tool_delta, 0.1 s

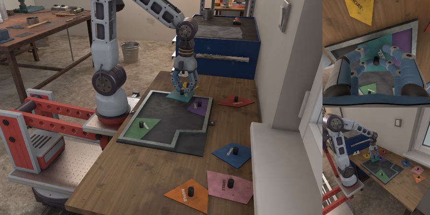R 98 485 999, 0 100 1, 87 1 -49, 29, tips 18 -23 147, 18 22 147, -18 14 145, -18 -14 145. Base. Camera 1352, 0 50 86, 100 0 0

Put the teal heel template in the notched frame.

R492499514500500509501t500500500i500500500m500493497r500507497 B500500500
